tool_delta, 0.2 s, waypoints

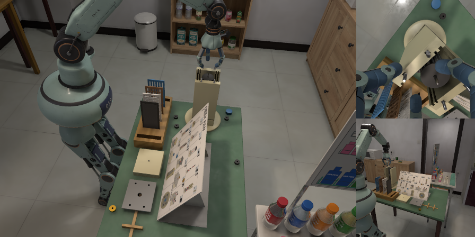R 158 710 1054, 0 100 2, 6 2 -100, 54, tips 0 -29 147, 33 19 146, -33 19 147. Base. Camera 1041, 2 72 70, 100 -3 0

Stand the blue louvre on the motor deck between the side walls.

R495500490499499461501t500500500i500500500m500500500 B500500500
